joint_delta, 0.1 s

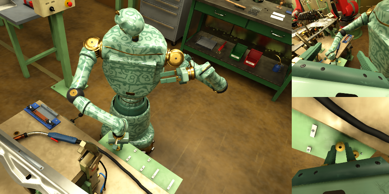R joints 80 12 -90 81 -144 98 32, 515 -24 688, 1 -2 -100, 15 -99 2, 27. L joints 48 66 3 135 -67 74 -69, 363 166 1129, 10 -95 -29, -91 3 -41, 110. Torso joints 206. Base. Camera 1219 66 1824, -71 3 -70, -7 99 11

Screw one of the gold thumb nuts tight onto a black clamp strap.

R546525507555522545499474 L501500499500500500501500 B500500500
